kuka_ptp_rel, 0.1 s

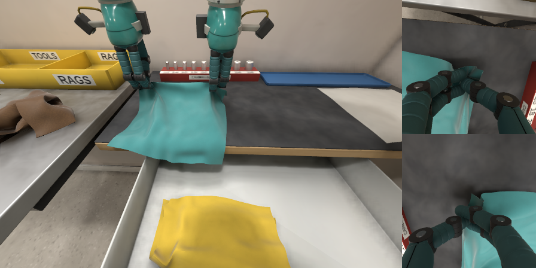R joints 89 33 -79 85 78 -80 -108, 510 -25 904, 17 -1 -98, -98 0 -17, 0, tips 0 -4 140, 12 -10 141, -12 3 144. L joints 80 50 -70 94 -104 81 62, 520 152 907, 17 0 -99, 99 1 17, 0, tips 0 -3 142, 12 -12 145, -12 -12 144. Torso joints 485. Base. Head 2 44. Camera 190 3 1046, 72 3 -69, 4 -100 0

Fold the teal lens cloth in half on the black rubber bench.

R: PTP_REL {A1 -0.30, A2 -0.80, A3 -0.18, A4 -2.27, A5 -0.59, A6 0.81, A7 -1.34}
L: PTP_REL {A1 -0.09, A2 -0.96, A3 -0.22, A4 -2.26, A5 -0.64, A6 -0.90, A7 -1.20}
